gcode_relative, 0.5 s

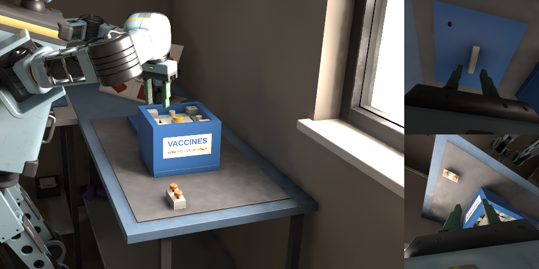R 377 -253 285, 5 4 -100, -65 76 0, 47. L 519 262 102, 0 1 -100, -3 -100 -1, 41. Base. Camera 14 -1578 715, 33 87 -36, 94 -34 3

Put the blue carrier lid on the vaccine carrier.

T1 G91 G1 X-60.4 Y-89.7 Z25.8 A-2.1 B2.1 C0.0 S47.3
T2 G91 G1 X5.8 Y-2.5 Z-13.6 A-0.2 B0.2 C1.4 S40.7
